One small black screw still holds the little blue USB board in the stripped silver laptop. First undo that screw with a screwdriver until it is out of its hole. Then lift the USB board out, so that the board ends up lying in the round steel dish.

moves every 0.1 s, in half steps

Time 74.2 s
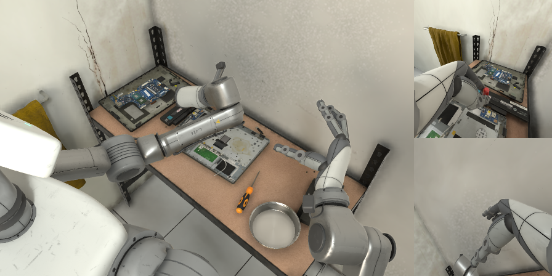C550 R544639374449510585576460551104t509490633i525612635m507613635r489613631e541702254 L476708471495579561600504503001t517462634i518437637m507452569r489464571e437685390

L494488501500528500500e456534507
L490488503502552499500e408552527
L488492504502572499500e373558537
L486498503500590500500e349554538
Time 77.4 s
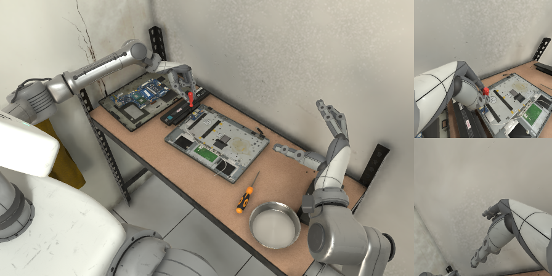C550 R544639373449510585576460551104t509490633i525612635m507613635r489613631e541702254 L476709475539579453421502438001t517462634i518437637m507452569r489464571e373667426

L489508488502424499500e410546466
L493508483499424498500e449574450
L495506482499424498500e487600437
L497506486501420497500e523612427
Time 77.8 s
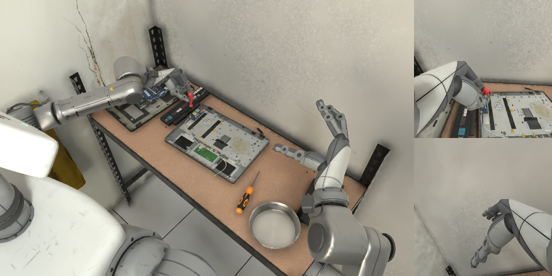C550 R544639373449510585576460551104t509490633i525612635m507613635r489613631e541702254 L476709473558579481465503406001t517462634i518437637m507452569r489464571e361681417

L497506486501412497500e557612423
L497506486502404499500e589598424
L499506485502402499500e612576433
L502504486500402500500e629548444
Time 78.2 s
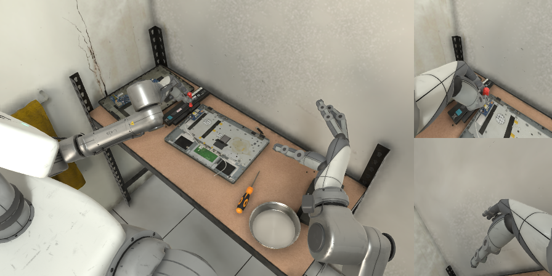C550 R544639373449510585576460551104t509490633i525612635m507613635r489613631e541702254 L475709472558578522532503405001t517462634i518437637m507452569r489464571e376700402

L504506487500402500500e635516468
L507506487501402502500e636486488
L508504489501402502500e643470489
L509504491499402503500e654456483
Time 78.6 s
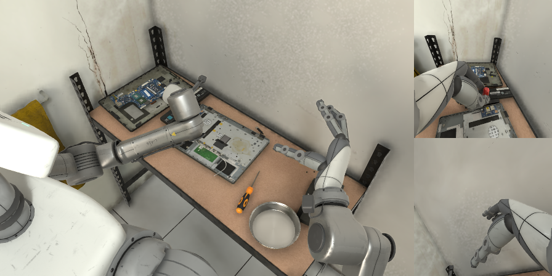C550 R544639373449510585576460551104t509490633i525612635m507613635r489613631e541702254 L475709472530578555586503449001t517462634i518437637m507452569r489464571e404700397

L510504493499410503500e644442486
L509502495499422503500e636436475
L504502495500440500500e615444465
L503502494500458500500e585452469
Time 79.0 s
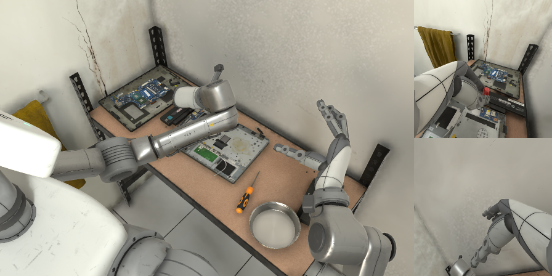C550 R544639373449510585576460551104t509490633i525612635m507613635r489613631e541702254 L476709471499578562600503497001t517462634i518437637m507452569r489464571e431689392

L500496496500478500500
L499490498e522486491
L496486500500510500500e492510497
L493488499500528500500e456532507
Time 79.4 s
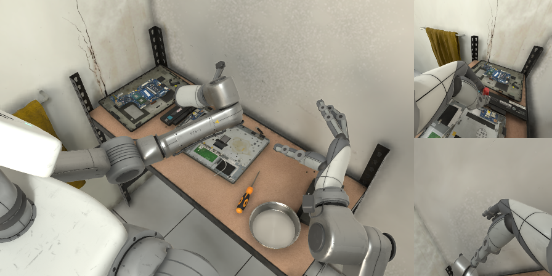C550 R544639373449510585576460551104t509490633i525612635m507613635r489613631e541702254 L476707471499579562600504497001t517462634i518437637m507452569r489464571e436686390

L488490504500552500500e408552527
L487492505500572500500e376560535
L487496505500590500500e356560530
L488498506500604500500e341550524
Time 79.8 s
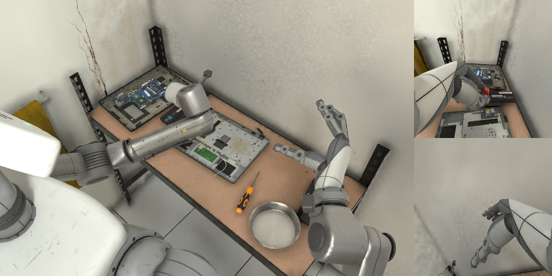C550 R544639374449510585576460551104t509490633i525612635m507613635r489613631e541702254 L476706472531579553583504445001t517462634i518437637m507452569r489464571e412698396

L489498508500610500500e343534519
L489498510499610498500
L493496513499610498500
L496496513501612497500e362450556
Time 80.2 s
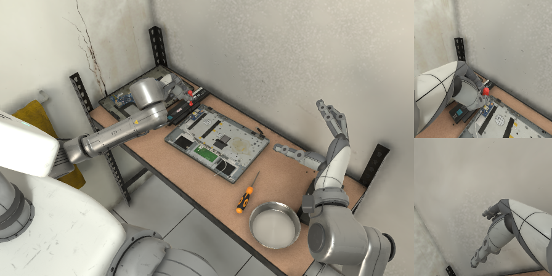C550 R544639373449510585576460551104t509490633i525612635m507613635r489613631e541702254 L476707473557580519528503404001t517462634i518437637m507452569r489464571e381701401

L498494513500604496500e382422568
L498494513498596496500
L499492512498590496500
L500492513498584496500
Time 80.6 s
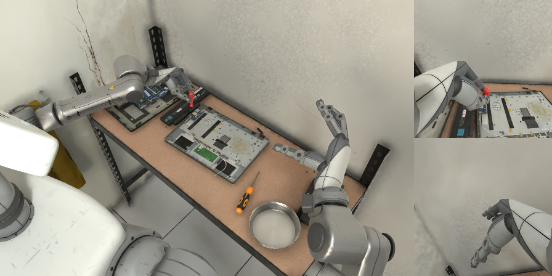C550 R544639374449510585576460551104t509490633i525612635m507613635r489613631e541702254 L476707473554580472450503413001t517462634i518437637m507452569r489464571e362682416

L501492515499578498500e526402563
L503490514499578498500
L509488509499580498500
L511486503501568497500
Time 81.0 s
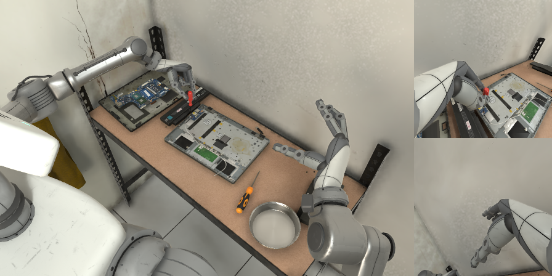C550 R544639374449510585576460551104t509490633i525612635m507613635r489613631e541702254 L477707474530579447411503454001t517462634i518437637m507452569r489464571e374666427

L508488498499550498500
L503492496499530498500
hold
hold
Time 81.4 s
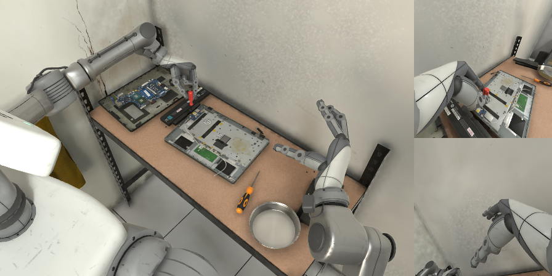C550 R544639373449510585576460551104t509490633i525612635m507613635r489613631e541702254 L477706473521579442404504471001t517462634i518437637m507452569r489464571e388660429

hold
L498502501
L498506501
L497508499
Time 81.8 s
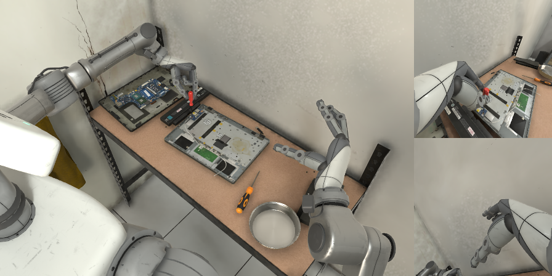C550 R544639374449510585576460551104t509490633i525612635m507613635r489613631e541702254 L477707474521579442405504470001t517462634i518437637m507452569r489464571e389660429

L499506498
L499504498
L499502498
L496500497
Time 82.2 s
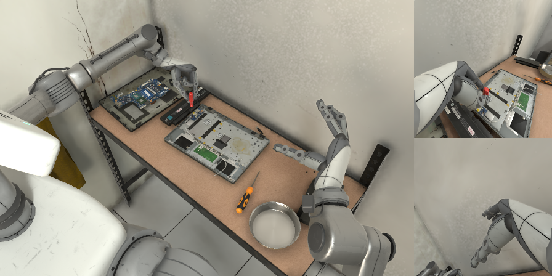C550 R544639374449510585576460551104t509490633i525612635m507613635r489613631e541702254 L477709474521579442405504470001t517462634i518437637m507452569r489464571e390661429

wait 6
L496498497
hold
hold
hold
L497500499
L497502499500498500500
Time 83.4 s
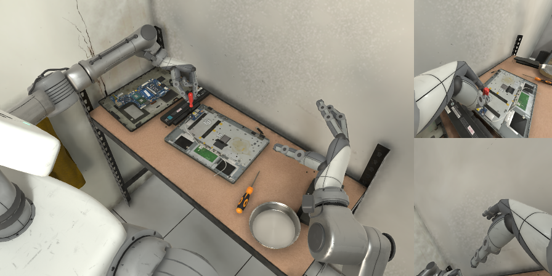C550 R544639373449510585576460551104t509490633i525612635m507613635r489613631e541702254 L477709474521579442405504470001t517462634i518437637m507452569r489464571e389661428

L496502497500488500500
L494502497501476502500
L490502498501458502500
L487504498500442500500
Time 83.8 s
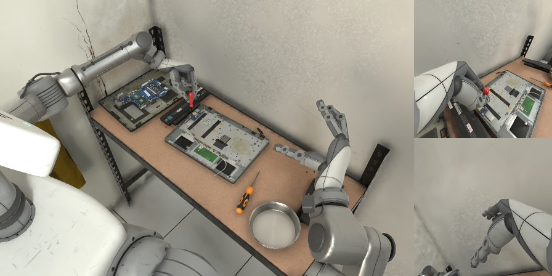C550 R544639373449510585576460551104t509490633i525612635m507613635r489613631e541702254 L477709474530579447411503454001t517462634i518437637m507452569r489464571e379665427

L487504493499434498500
L490504489499436498500
L494502488501450497500
L497502490501464497500
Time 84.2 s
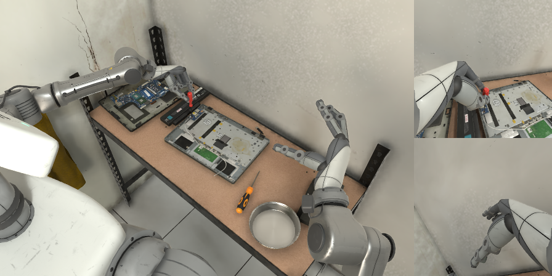C550 R544639373449510585576460551104t509490633i525612635m507613635r489613631e541702254 L476709474550579465439503421001t517462634i518437637m507452569r489464571e361671423

L499502494499480498500
L500500496
L498498496
hold
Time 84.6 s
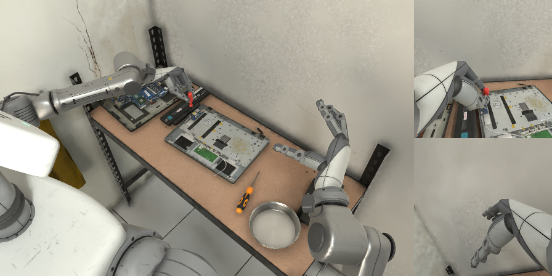C550 R544639374449510585576460551104t509490633i525612635m507613635r489613631e541702254 L476709474553579469446503416001t517462634i518437637m507452569r489464571e360674421

L499496498
hold
L499496498
L499494498
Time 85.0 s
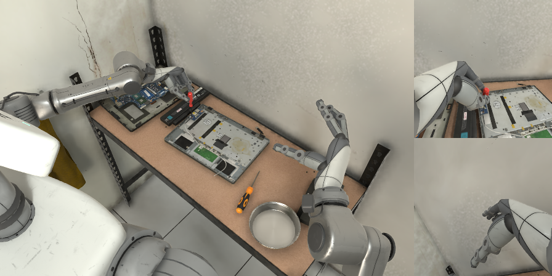C550 R544639374449510585576460551104t509490633i525612635m507613635r489613631e541702254 L476708474553579469446503416001t517462634i518437637m507452569r489464571e360674421

hold
L497494499
hold
L497494499e500492504
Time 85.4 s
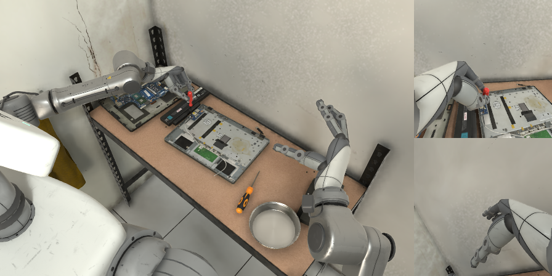C550 R544639374449510585576460551104t509490633i525612635m507613635r489613631e541702254 L476708474553579469446503416001t517462634i518437637m507452569r489464571e359674421

L499492498
L499492498
L497494499
L497496499
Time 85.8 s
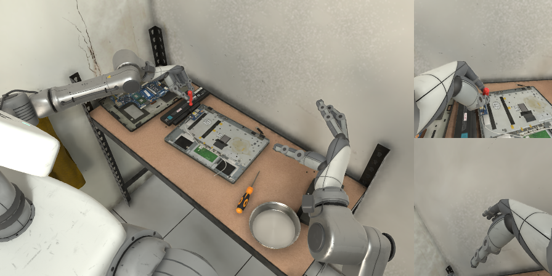C550 R544639374449510585576460551104t509490633i525612635m507613635r489613631e541702254 L476707474553579469446503416001t517462634i518437637m507452569r489464571e359672422

hold
hold
hold
hold
